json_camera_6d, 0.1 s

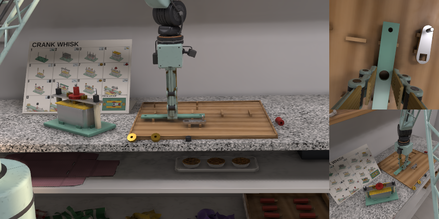R 28 5 1641, 4 96 27, -7 27 -96, 33. Base. Camera 492, -3 -96 -27
{"arm": {"position": [0.028, 0.005, 1.641], "rotation": [0.997, -0.015, -0.078, -0.071, 0.273, -0.959], "gripper": 0.033}, "base": [0.000, 0.000, 0.000]}

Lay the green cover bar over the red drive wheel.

{"arm": {"position": [0.026, 0.001, 1.640], "rotation": [0.996, -0.014, -0.082, -0.075, 0.273, -0.959], "gripper": 0.000}, "base": [0.000, 0.000, 0.000]}
